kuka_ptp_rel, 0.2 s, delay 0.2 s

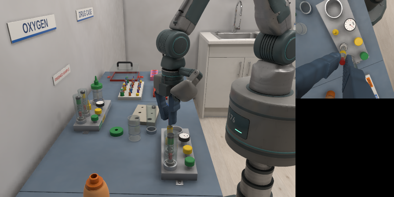R joints -13 27 118 0 35 -18, 485 105 172, 0 0 -100, -52 85 0, 11. Torso joints 239. Base. Camera 722 763 549, -22 -89 -40, -97 24 -2

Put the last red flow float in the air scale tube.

PTP_REL {A1 0.02, A2 0.52, A3 0.08, A4 0.00, A5 -0.60, A6 -0.01}
GRIP(9.5)
